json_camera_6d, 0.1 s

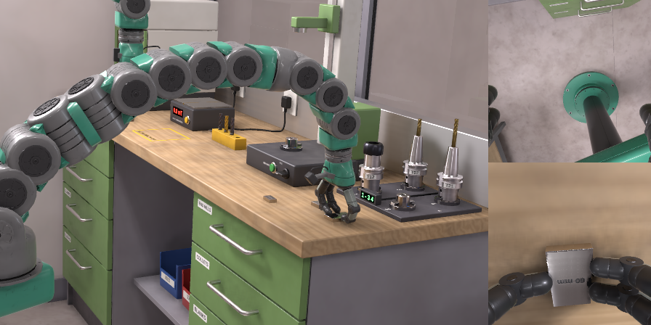R 217 128 1862, 5 93 37, -48 -30 82, 29, tips 0 -23 129, 12 24 130, -12 23 130. L -276 -143 1964, -5 97 24, 30 24 -92, 126, tips 0 75 145, 12 -74 147, -12 -74 147. Camera 1460, 5 -97 -24
{"right": {"position": [0.217, 0.128, 1.862], "rotation": [-0.873, 0.221, -0.434, -0.484, -0.298, 0.823], "gripper": 0.029, "thumb": [0.000, -0.023, 0.129], "index": [0.012, 0.024, 0.130], "middle": [-0.012, 0.023, 0.130]}, "left": {"position": [-0.276, -0.143, 1.964], "rotation": [0.952, -0.022, 0.306, 0.302, 0.244, -0.922], "gripper": 0.126, "thumb": [0.000, 0.075, 0.145], "index": [0.012, -0.074, 0.147], "middle": [-0.012, -0.074, 0.147]}}

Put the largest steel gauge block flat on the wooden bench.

{"right": {"position": [0.217, 0.128, 1.862], "rotation": [-0.874, 0.221, -0.434, -0.484, -0.298, 0.823], "gripper": 0.015, "thumb": [0.000, -0.013, 0.125], "index": [0.012, 0.016, 0.128], "middle": [-0.012, 0.017, 0.127]}, "left": {"position": [-0.275, -0.143, 1.964], "rotation": [0.952, -0.022, 0.306, 0.302, 0.244, -0.922], "gripper": 0.126, "thumb": [0.000, 0.075, 0.145], "index": [0.012, -0.074, 0.147], "middle": [-0.012, -0.074, 0.147]}}
